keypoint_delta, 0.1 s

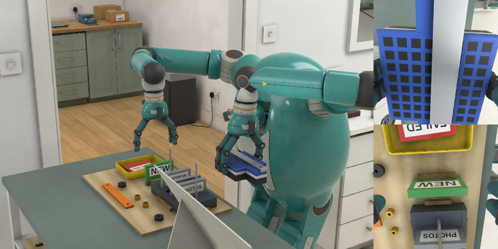R -105 655 1729, 0 100 1, 86 -1 51, 114, tips 0 -66 146, 12 64 146, -12 65 147. L 140 596 1408, -6 100 -2, 87 6 50, 95, tips 0 58 146, 12 -54 147, -12 -54 147. Base. Camera 797, 0 32 95, 100 0 0

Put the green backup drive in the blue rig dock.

R503522495504501502496501497t500500500i500500500 L500499500487499493513501507t500487501i500509500m500510501
